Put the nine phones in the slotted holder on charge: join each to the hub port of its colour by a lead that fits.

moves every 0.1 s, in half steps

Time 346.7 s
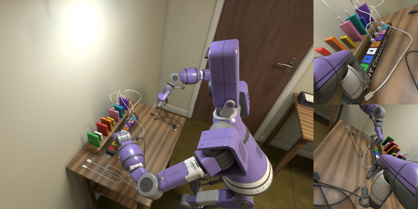C541 R531732508498600498432497426013t517527606i517567608m506544574r490540566e618672530 L466752436499600503546503411000t521456580i517452625m506456575r490460566e511700347

L500534500
L505526496
L513516488
L526508476
L536502467
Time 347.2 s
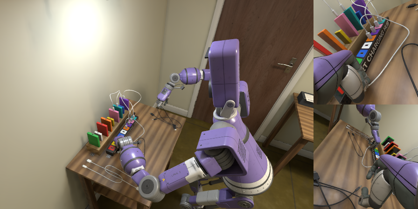C541 R531732508498600498432497426013t517527606i517567608m506544574r490540566e618672530 L468758434498600503546504411000t521456580i517452625m506456575r490460566e513703344

L543500461
L545502460
L543502461
L534498467
L521490479
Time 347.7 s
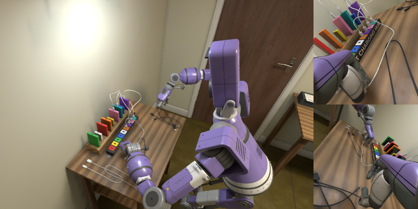C541 R531732508498600498432497426013t517527606i517567608m506544574r490540566e618672530 L479758424498600503546504411000t521456580i517452625m506456575r490460566e518702332

L510480491
L502474493
L498462486
L498446471
L499436465
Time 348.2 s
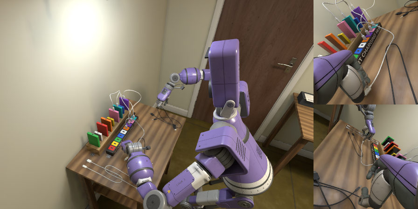C541 R531732508498600498432497426013t517527606i517567608m506544574r490540566e618672530 L480749420498600503546504411000t521456580i517452625m506456575r490460566e518698327

L500442465
L501458475
L501478487
hold
hold
